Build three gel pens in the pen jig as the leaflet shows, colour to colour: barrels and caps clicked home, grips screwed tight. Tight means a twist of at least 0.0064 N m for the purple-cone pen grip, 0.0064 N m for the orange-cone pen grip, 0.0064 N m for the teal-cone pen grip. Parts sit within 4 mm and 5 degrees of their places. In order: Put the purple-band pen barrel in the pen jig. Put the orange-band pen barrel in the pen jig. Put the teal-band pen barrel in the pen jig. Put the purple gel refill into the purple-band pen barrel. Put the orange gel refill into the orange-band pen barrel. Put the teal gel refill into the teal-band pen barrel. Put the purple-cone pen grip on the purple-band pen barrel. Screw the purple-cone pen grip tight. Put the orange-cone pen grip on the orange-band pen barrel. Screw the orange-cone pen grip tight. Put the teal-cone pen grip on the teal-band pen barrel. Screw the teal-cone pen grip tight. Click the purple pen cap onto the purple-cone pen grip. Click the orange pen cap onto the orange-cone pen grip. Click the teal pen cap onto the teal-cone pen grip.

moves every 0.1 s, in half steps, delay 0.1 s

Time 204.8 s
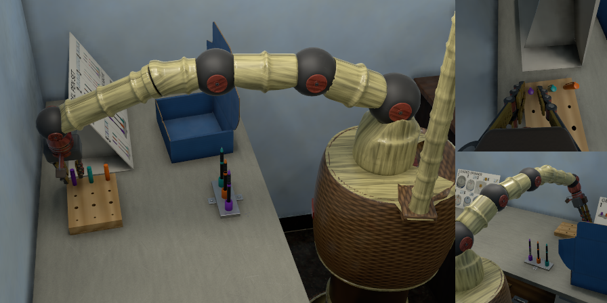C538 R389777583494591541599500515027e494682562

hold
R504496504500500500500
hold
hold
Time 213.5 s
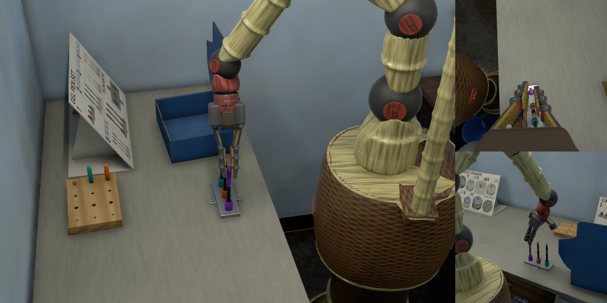C538 R498758564503592460401498489012e560613578

R501496496510500502500
R503498500503500500500
R501498504494500500500
R501498507490500498500
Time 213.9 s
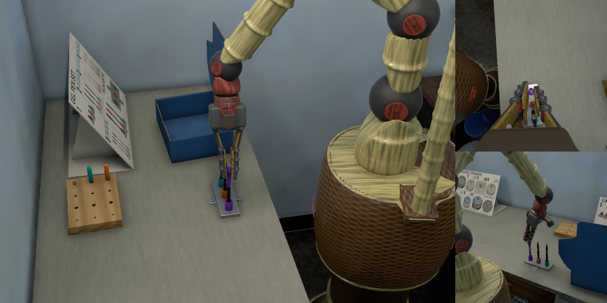C538 R498758563503593464401498489012e560612577

R501498507492500500500
hold
hold
R503498500500500500500
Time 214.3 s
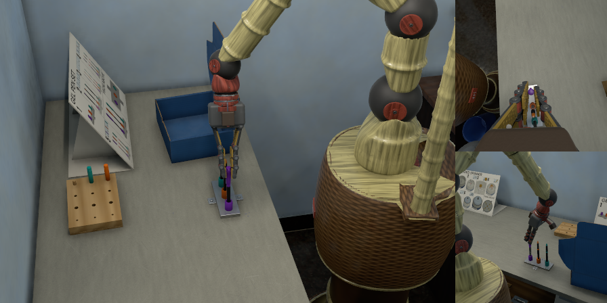C538 R498758564503591459401498489012e559613579

hold
hold
R503506500
R503514500
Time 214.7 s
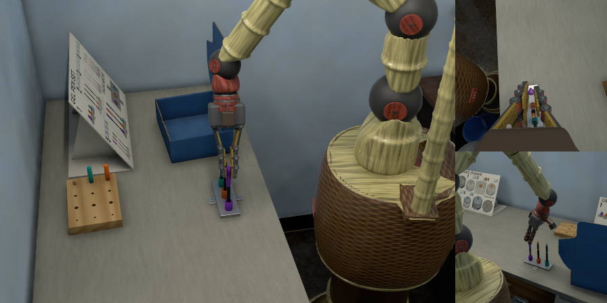C538 R498758564503591459401498489012e559613579

R504520501
R504526499
R504526499
hold
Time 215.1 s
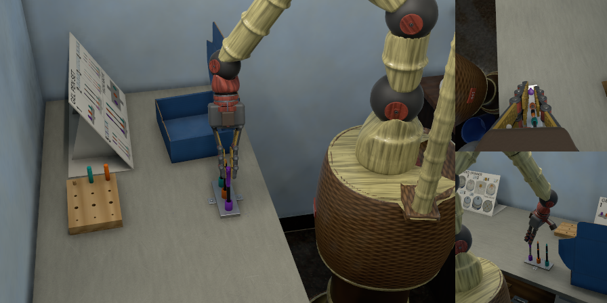C538 R498759564503591458401498489012e558614579

hold
hold
R506512497
R506500497
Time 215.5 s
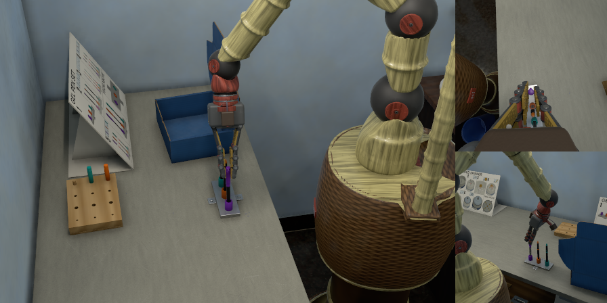C538 R498759564503591458401498489012e558614579

R506496497
hold
R506496500
hold
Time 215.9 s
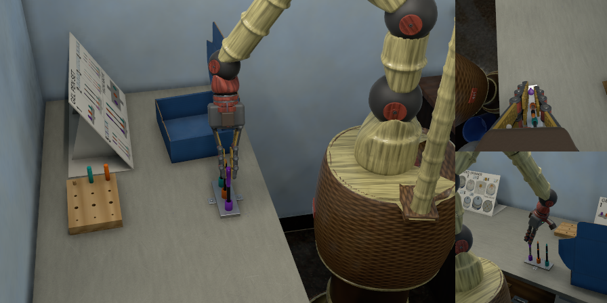C538 R498759564503591459401499489012e559613579

hold
hold
R501498501500500500515
R501500501
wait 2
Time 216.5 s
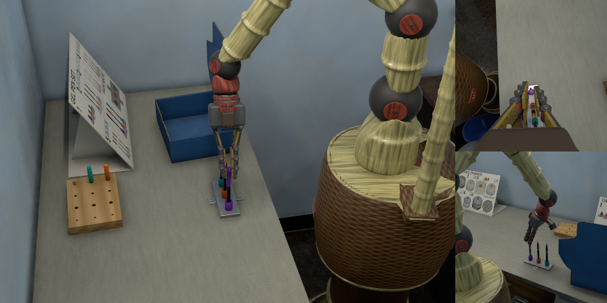C538 R498759564503591459401499489014e559614579

hold
hold
hold
hold
hold
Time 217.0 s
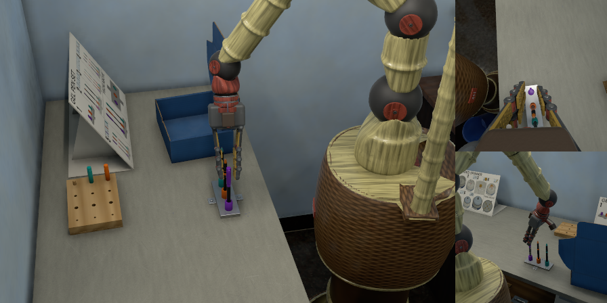C538 R498759564503591459401499489027e559614579

hold
R501480501
R503460500
R501446501
R501442501501502499500
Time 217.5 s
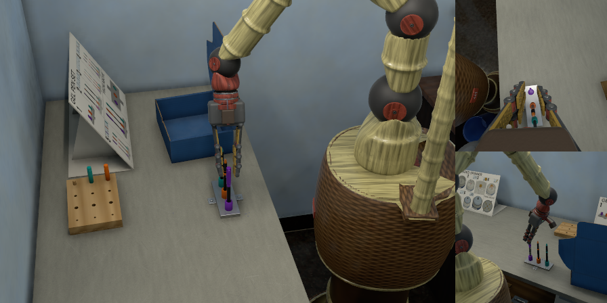C538 R498754564503591459401498489027e563611578

R490438507503512494500
R476436512509524492500
R459430518514538489500
R449424522519550488500
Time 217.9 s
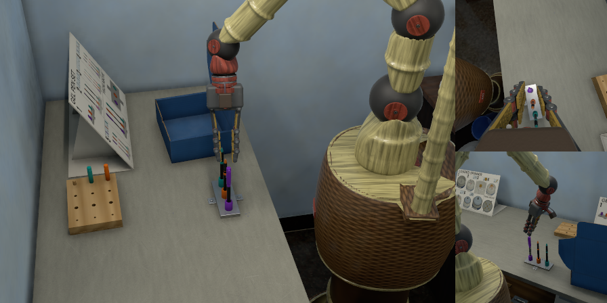C538 R495742566502593463400503501027e570606576

R444426523520558492500
R444436523521562496500
R444444523520564500500
R443450522517564503500
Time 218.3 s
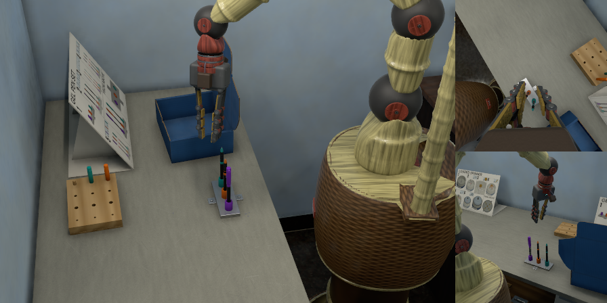C538 R483727570494597478410504542027e574603573

R442458523513564507500
R442466523510564510500
R443474522507564513500
R442480520503564511500
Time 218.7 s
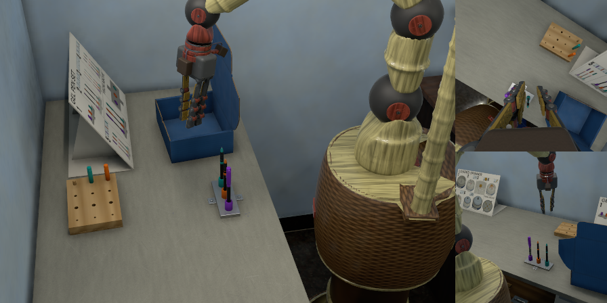C538 R470719574482598492438495578027e574602571

R442490520497564511500
R439498520494564511500
R442508520491566508500
R439516520490566504500
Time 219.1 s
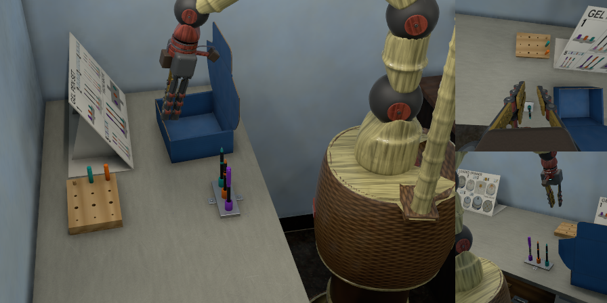C538 R457718578473596500480494598027e567604571

R439526520490564501500
R440534519492564500500
R442542517494564497500
R442548517497566494500
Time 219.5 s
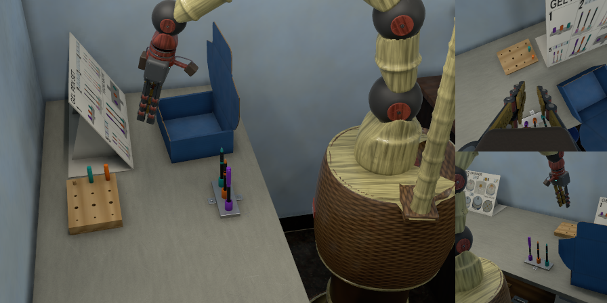C538 R444725581476597506526500596027e551611572

R442558517501566496500
R442564517506564497500
R445570517509564497500
R445572517513564499500
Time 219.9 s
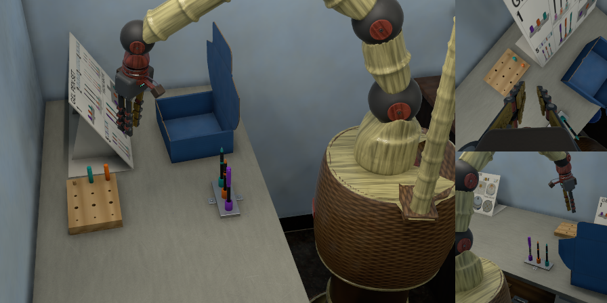C538 R430737584485597517567497574027e532623570

R445578517515564505500
R443580516518562510500
R449578513517556514500
R457572513514548514500
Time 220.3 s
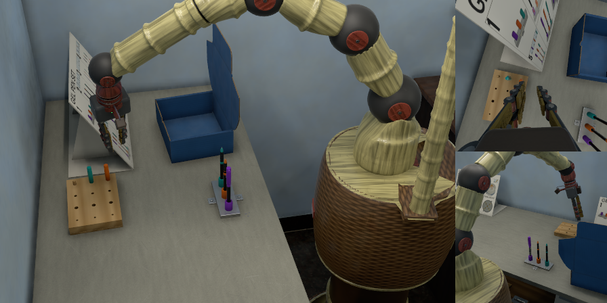C538 R418754587494594532593494536027e514642567

R472554511510534513500
R481536507507520510500
R494514503
R501502501
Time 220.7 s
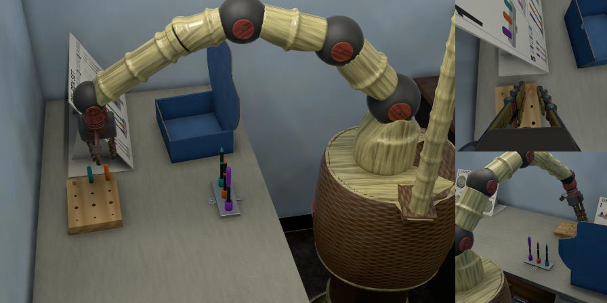C538 R411765588495592540599499514027e508652565

hold
hold
R503508503500500503500
R503520503
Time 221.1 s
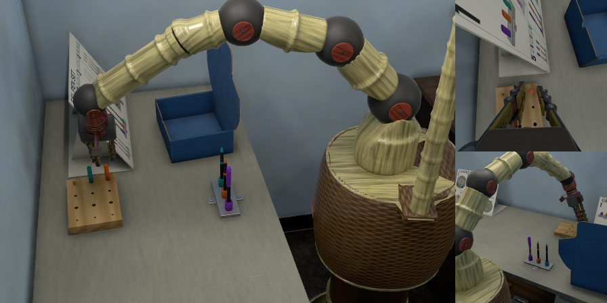C538 R411765588494592540599500515027e508652565

R503534503
R501540501
R504540501
R504530501
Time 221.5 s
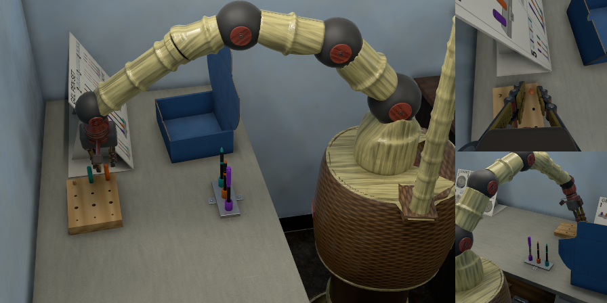C538 R411773589494592540599500515027e506656565

R504514501
R501502501
hold
R501496501500500500473
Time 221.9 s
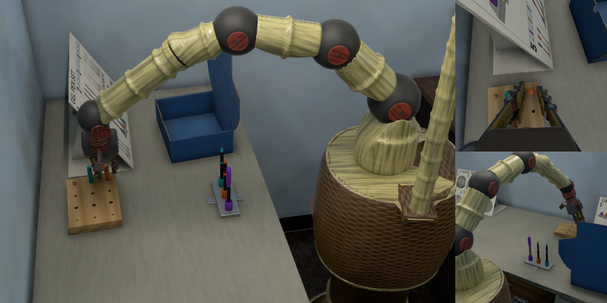C538 R411777589493591540599501515027e506657565

hold
hold
hold
hold
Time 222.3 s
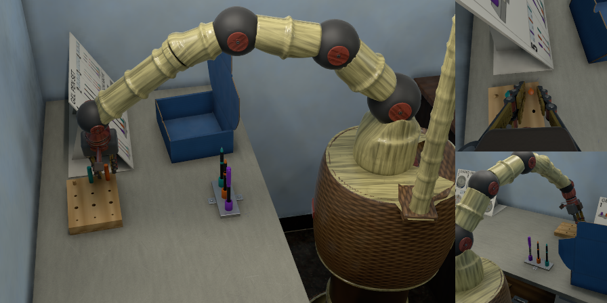C538 R411777588494591540599500515026e505658565

hold
hold
hold
hold
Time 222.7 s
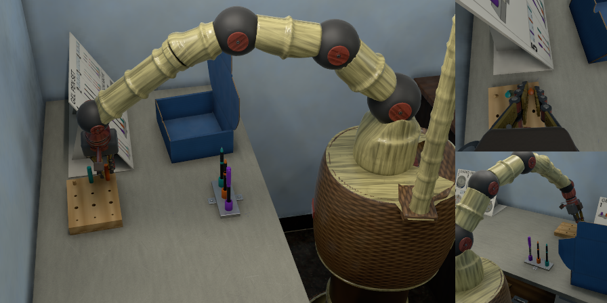C538 R411777589494591540599500515012e505658565

hold
hold
hold
R503480503
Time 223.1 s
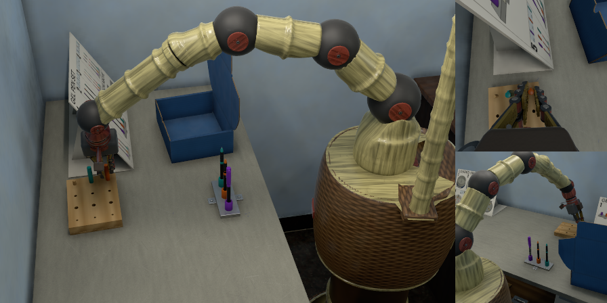C538 R411777589494591540599500515012e505658565

R504464501
R511452500497492497500
R521450499496482493500
R534436498493466487500
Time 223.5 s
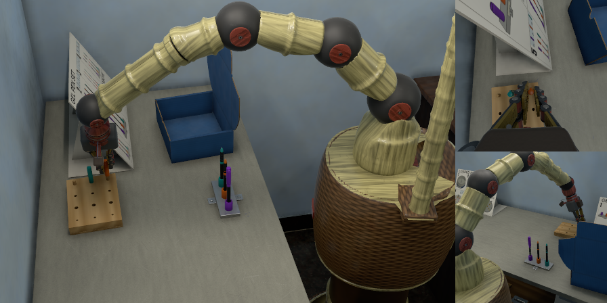C538 R413770588493592539598499519012e509651566

R548422495490454484500
R557414493487444487500
R561414491486438488500
R562416493489434491500
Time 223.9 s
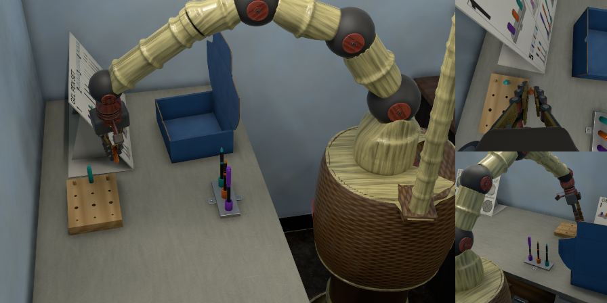C538 R422755587489595530586494551012e523633568

R562422493489434494500
R561426491492434497500
R561428491494434500500
R561430491500432500500
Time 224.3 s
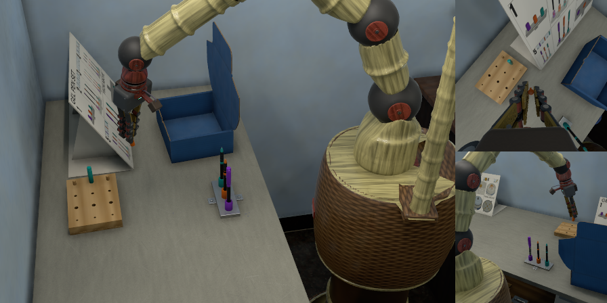C538 R435739585480597517552496585012e541617571

R562434490503432500500
R562440490506434500500
R565446490509434497500
R565452490510434493500
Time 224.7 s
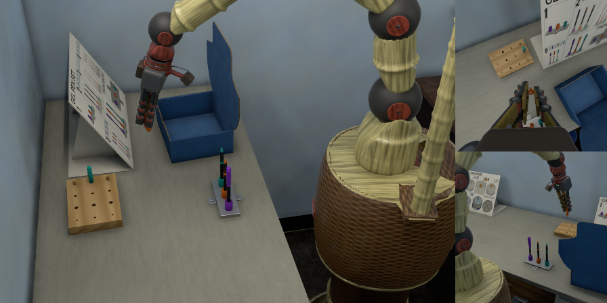C538 R448726583473596508506493600012e559607572

R564460488511434492500
R564470488512434489500
R567478488509434486500
R567486488506436483500
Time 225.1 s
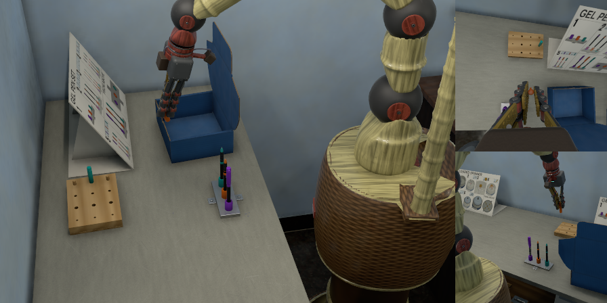C538 R461719581475597504459486590012e571603571

R567494488505436482500
R567504488502434482500
R565512487497434483500
R565524487493434484500
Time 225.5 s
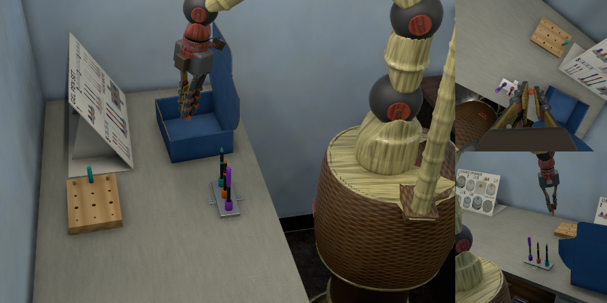C538 R475719578486599498421490561012e576601571

R567534488490434487500
R568546487489434491500
R567556488487436496500
R560566490489442500500e480508508
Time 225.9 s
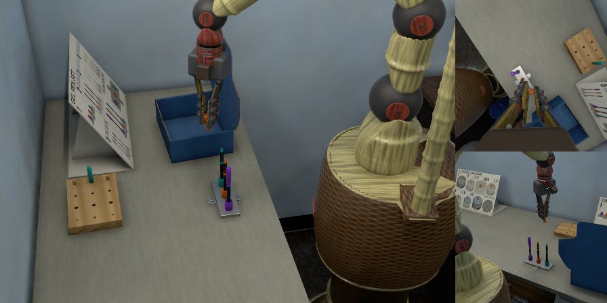C538 R488728575497599488402500518012e577602573

R550570491490452501500e473510509
R531558495494470503500e472512508
R514542497e474512505
R504520501499498501500e483508503
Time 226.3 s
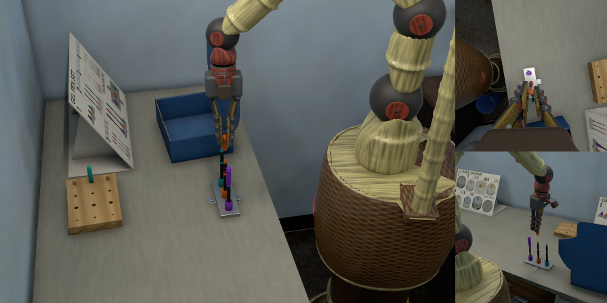C538 R496741574501598482401499490012e572604574

Re490504501
hold
hold
hold
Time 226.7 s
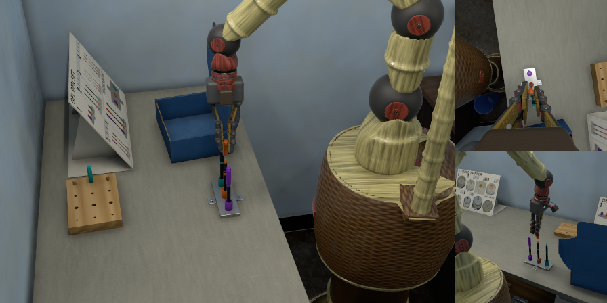C538 R496743574501598482401499490012e572604574

R503502500503500500500
R501506499
R503508497503500500500
R501508499503500500500
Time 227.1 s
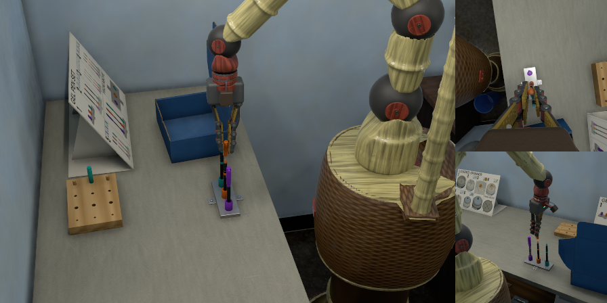C538 R496744574501599483401499490012e571605574

R503510500503500500500
R503510500503500500500
R503508500
R503508500
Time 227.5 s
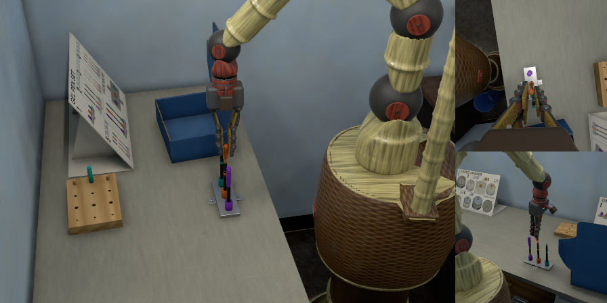C538 R496747573501599485401500489012e569605574

R504508499
R503508497
R501508499
R503510500497500500500
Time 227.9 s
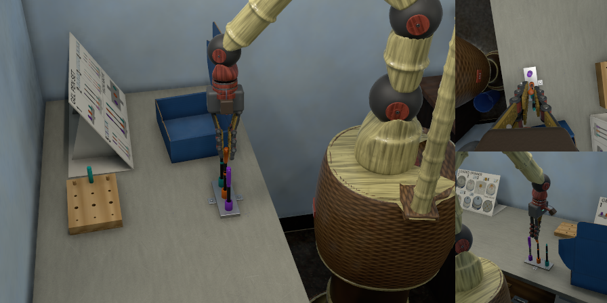C538 R496749573501599485401499490012e568606574

R503508503494500500500
R503506506490500498500
R501502504490500498500
hold
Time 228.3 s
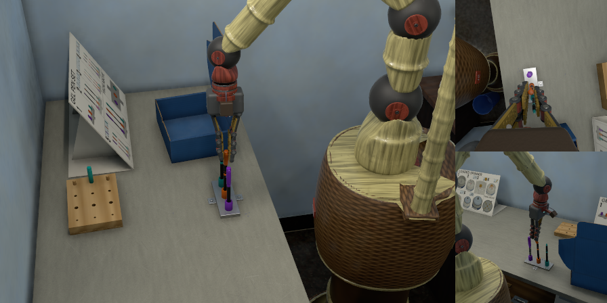C538 R496751573502598481401500490012e565607575

hold
hold
hold
hold
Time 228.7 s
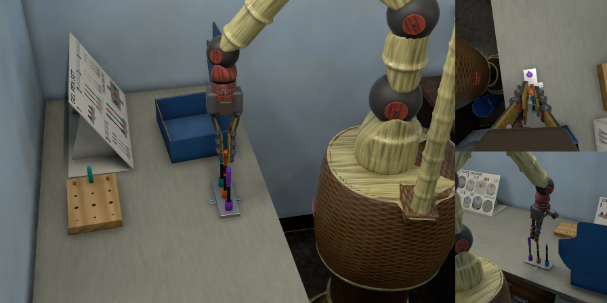C538 R496751573502598480401500490012e565607575

R504498499
hold
hold
R503498500497500500500
R503502506487500498500
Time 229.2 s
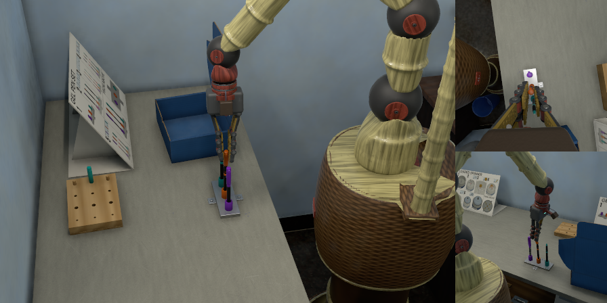C538 R496751573502598480401500489012e566607575

R503508511476500498500
R501518513470500498500
R501522513473500498500
R500522511479500498500
